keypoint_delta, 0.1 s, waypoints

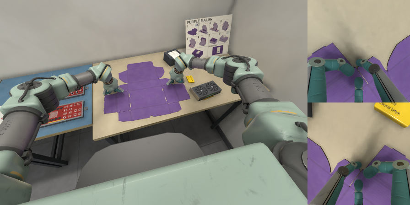R 144 617 612, -6 95 30, 19 31 -93, 9, tips 0 0 147, 16 10 109, -17 9 108. L -271 617 525, -6 95 30, -20 -31 93, 9, tips 0 0 147, 16 -10 108, -16 -9 108. Base. Head -13 55. Camera 632, 0 82 57, 100 0 0

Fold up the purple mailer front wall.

R490503482500498503502501495t500500501i500500500m500500500 L506502485500500503501502495t500500500i500500500m500500500 B500500500 E501500
